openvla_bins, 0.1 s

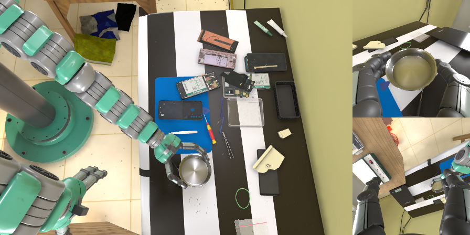R -205 189 594, 0 31 95, 36 -89 29, 126, tips 0 -75 146, 12 74 147, -12 74 147. L 58 167 856, 75 63 18, -61 77 -15, 93, tips 0 57 145, 12 -49 147, -12 -56 146. Camera 1651, 0 -31 -95

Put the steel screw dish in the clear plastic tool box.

128 128 128 128 128 128 255 128 128 128 128 128 128 128 128 128 140 114 132 127 126 122 155 128 128 128 128 128 128 128 128 128
